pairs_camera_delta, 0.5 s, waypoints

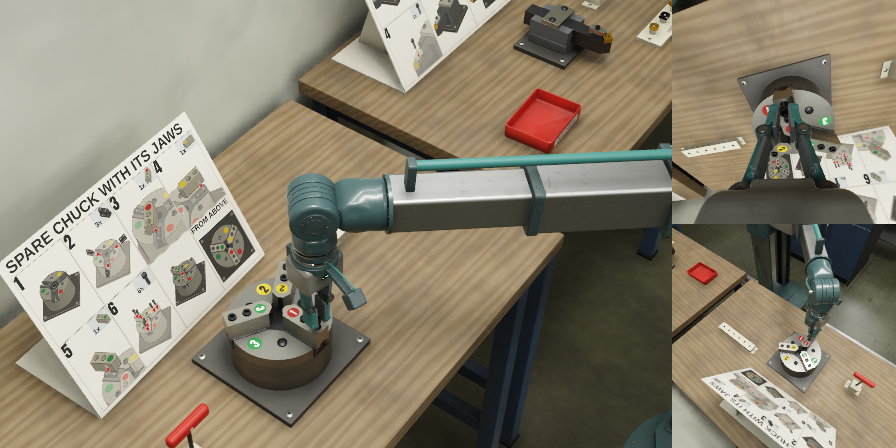R -30 136 1586, 1 70 72, -76 47 -45, 11. Base. Camera 1390, -1 -70 -72

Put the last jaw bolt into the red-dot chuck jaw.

position x=+0 y=+9 z=+10 grip=+10
